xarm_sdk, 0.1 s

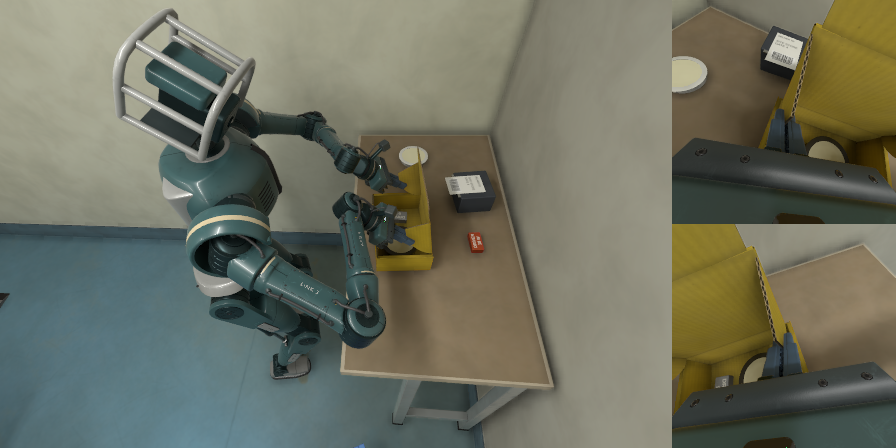R 480 -167 138, 75 -26 -61, -34 -94 -2, 2. L 524 38 138, 79 -7 -61, -7 -100 3, 2. Base. Camera 225 -693 965, 7 60 -79, 98 -20 -7
right.set_servo_cartesian([479.7, -167.1, 137.6, -177.9, -52.4, -21.4])
right.set_gripper_position(16)
left.set_servo_cartesian([524.3, 37.7, 138.3, 177.5, -52.2, -1.9])
left.set_gripper_position(16)
base.move(0.0, 0.0, 0.0)

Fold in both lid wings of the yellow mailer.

right.set_servo_cartesian([470.7, -167.1, 125.1, -176.4, -61.0, -23.2])
right.set_gripper_position(1)
left.set_servo_cartesian([516.2, 41.5, 125.9, 175.3, -60.5, -0.1])
left.set_gripper_position(0)
base.move(-0.2, 0.0, 0.0)
